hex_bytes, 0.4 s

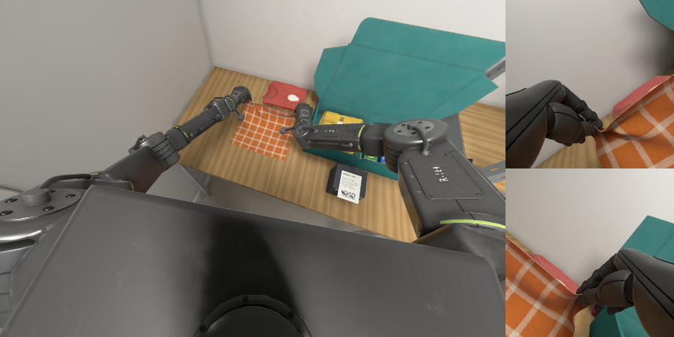R 194 581 526, 3 80 59, 17 -59 79, 0, tips 13 37 105, 20 42 105, 6 40 106, -11 38 102, -23 40 92. L -18 581 605, 38 80 46, -35 58 -74, 0, tips 10 -42 102, 19 -41 105, 0 -44 108, -11 -38 102, -23 -40 92. Base. Camera 1490, 0 91 40, 100 0 0

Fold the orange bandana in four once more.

86269A715826818811FFF80080080080080080080080080080080080080080080083F970709800800800FFF800800800800800800800800800800800800800800800800800800
